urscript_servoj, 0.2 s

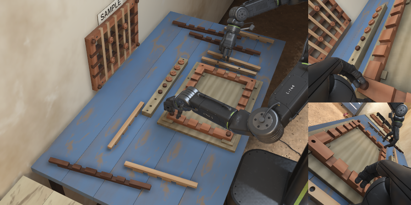R joints 42 49 -67 101 86 -54 -52, 426 -131 86, 0 0 -100, 3 100 0, 39, tips 12 14 105, 20 65 105, 5 65 105, -8 34 56, -18 33 50. L joints 21 54 -37 89 69 -44 -21, 511 310 63, 1 0 -100, -83 56 -1, 27, tips 12 -19 105, 20 -58 105, 5 -59 105, -8 -33 55, -18 -33 49. Torso joints 841. Base. Camera 173 1231 1102, 30 -64 -71, -90 -44 1
servoj([0.7371, 0.8566, -1.1738, 1.7621, 1.5083, -0.9479, -0.9033]) # right
rq_move(133) # right
set_thumb([0.012, 0.014, 0.105]) # right
set_index([0.020, 0.065, 0.105]) # right
set_middle([0.005, 0.065, 0.105]) # right
set_ring([-0.008, 0.034, 0.056]) # right
set_little([-0.018, 0.033, 0.050]) # right
servoj([0.3629, 0.9436, -0.6399, 1.5484, 1.2043, -0.7634, -0.3614]) # left
rq_move(169) # left
set_thumb([0.012, -0.019, 0.105]) # left
set_index([0.020, -0.058, 0.105]) # left
set_middle([0.005, -0.059, 0.105]) # left
set_ring([-0.008, -0.033, 0.055]) # left
set_little([-0.018, -0.033, 0.049]) # left
set_torso([0.841])
set_base([0.000, 0.000, 0.0000])

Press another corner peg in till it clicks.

servoj([0.7366, 0.8608, -1.1732, 1.7691, 1.5070, -0.9470, -0.9003]) # right
rq_move(132) # right
set_ring([-0.008, 0.034, 0.055]) # right
servoj([0.4022, 0.9383, -0.6420, 1.5761, 1.1738, -0.8166, -0.3101]) # left
rq_move(160) # left
set_index([0.020, -0.062, 0.106]) # left
set_middle([0.006, -0.061, 0.106]) # left
set_ring([-0.008, -0.033, 0.054]) # left
set_little([-0.018, -0.033, 0.050]) # left
